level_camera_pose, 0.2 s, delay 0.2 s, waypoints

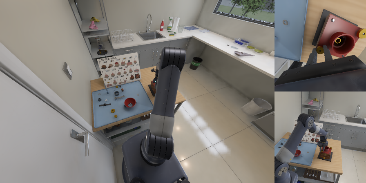R 187 641 603, 0 100 -1, 61 1 79, 24. Base. Camera 748, 0 76 64, 100 0 0
R547660401500600499561501579024 B500500500

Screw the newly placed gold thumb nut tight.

R547660401500600499600500502013
